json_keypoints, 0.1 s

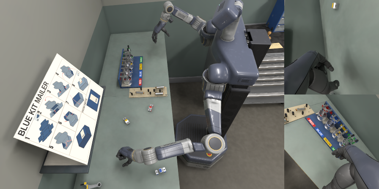R 421 -366 243, -23 -11 -97, 87 41 -26, 96, tips 15 -12 123, 21 106 124, 4 106 125, -13 107 122, -28 104 102. L 529 583 72, 48 42 -77, -65 76 1, 15, tips 15 -26 125, 15 -68 126, 6 -44 74, -10 -40 66, -22 -39 59. Base. Camera 263 890 1074, 19 -61 -77, -98 -19 -9
{"right": {"points": [449.6, -352.6, 358.4, 370.7, -389.5, 257.6, 472.2, -342.1, 227.5], "thumb": [14.9, -12.0, 123.1], "index": [21.1, 105.6, 124.2], "middle": [4.0, 106.3, 125.3], "ring": [-12.5, 106.7, 121.6], "little": [-28.1, 104.4, 102.2]}, "left": {"points": [471.6, 532.0, 163.7, 517.8, 596.2, 71.8, 540.8, 569.7, 71.6], "thumb": [15.1, -25.5, 124.8], "index": [15.2, -67.6, 125.5], "middle": [6.1, -43.5, 74.0], "ring": [-9.9, -40.1, 65.7], "little": [-21.5, -39.1, 59.4]}, "base": [0.0, 0.0, 0.000]}

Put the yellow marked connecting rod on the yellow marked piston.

{"right": {"points": [449.9, -354.3, 357.8, 371.0, -391.0, 257.0, 472.5, -343.5, 226.9]}, "left": {"points": [471.9, 530.7, 164.4, 518.1, 594.9, 72.4, 541.1, 568.4, 72.1], "thumb": [15.6, -25.4, 123.9], "index": [15.0, -68.0, 125.6], "middle": [6.3, -43.4, 73.8], "ring": [-9.9, -40.1, 65.8], "little": [-21.3, -39.1, 59.5]}, "base": [-1.2, 4.1, -0.005]}
